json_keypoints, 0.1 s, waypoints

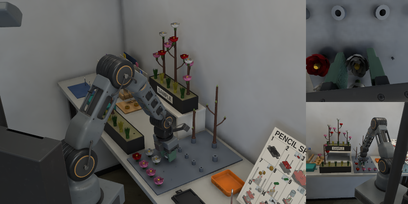R 457 -164 831, 16 -8 -98, -45 -89 0, 34. Camera -777 -683 1816, 79 37 -48, 41 -91 -3
{"arm": {"points": [438.4, -155.2, 949.4, 469.3, -140.2, 831.3, 445.0, -188.4, 831.2]}}

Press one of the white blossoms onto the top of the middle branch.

{"arm": {"points": [438.4, -155.4, 949.7, 467.4, -144.0, 831.6, 447.1, -185.0, 831.5]}}
